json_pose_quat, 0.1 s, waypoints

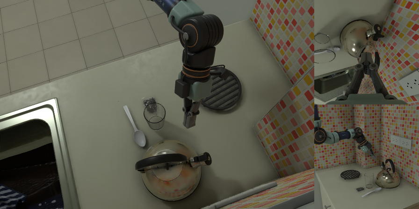R 402 19 1056, 51 -26 -82, 85 31 43, 0. Base. Camera 589 -104 1680, -39 9 -92, 33 94 -5
{"arm": {"position": [0.402, 0.019, 1.056], "rotation": [0.294, 0.587, 0.752, 0.056], "gripper": 0.000}, "base": [0.000, 0.000, 0.000]}

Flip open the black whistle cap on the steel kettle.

{"arm": {"position": [0.443, 0.079, 1.047], "rotation": [0.319, 0.679, 0.650, 0.124]}}
